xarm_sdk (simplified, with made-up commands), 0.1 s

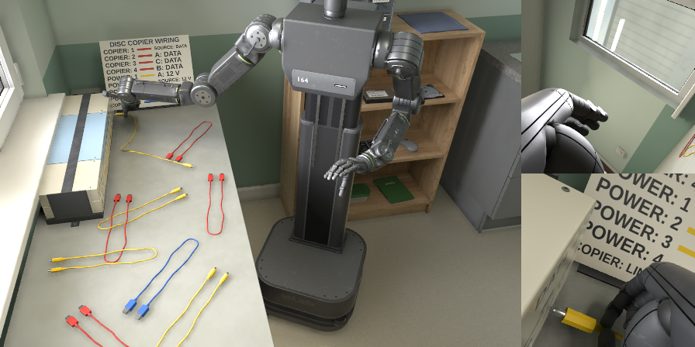R 61 -792 827, 10 -24 -97, -94 -34 -1, 0, tips 12 31 91, 16 42 92, 6 38 54, -9 36 48, -18 35 44. L 337 104 936, 82 -28 -49, -37 40 -84, 81, tips 13 10 103, 18 -89 104, 3 -90 105, -11 -90 102, -24 -88 86. Base. Camera 1383 248 1783, -74 -26 -62, -34 94 1
right.set_servo_cartesian([60.7, -792.5, 827.3, -179.4, -14.7, -70.3])
right.set_gripper_position(0)
right.move_thumb(11.8, 30.7, 91.0)
right.move_index(16.4, 41.9, 91.7)
right.move_middle(5.7, 37.6, 54.0)
right.move_ring(-8.6, 35.8, 48.2)
right.move_little(-18.1, 34.7, 43.8)
left.set_servo_cartesian([336.8, 104.4, 935.6, -120.5, 13.3, -116.2])
left.set_gripper_position(850)
left.move_thumb(12.7, 10.4, 103.3)
left.move_index(17.7, -89.1, 104.2)
left.move_middle(3.3, -89.6, 105.2)
left.move_ring(-10.5, -90.1, 102.1)
left.move_little(-23.6, -87.9, 85.7)
base.move(0.0, 0.0, 0.0)

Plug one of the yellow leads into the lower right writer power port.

right.set_servo_cartesian([59.0, -793.7, 828.8, -179.4, -14.7, -70.3])
right.move_thumb(16.8, 48.7, 79.0)
right.move_index(19.3, 25.9, 78.7)
right.move_middle(5.7, 37.6, 53.7)
right.move_ring(-8.7, 35.9, 48.1)
right.move_little(-17.9, 34.8, 43.4)
left.set_servo_cartesian([336.6, 104.5, 935.7, -120.6, 13.4, -116.2])
base.move(-0.1, 0.1, 0.0)
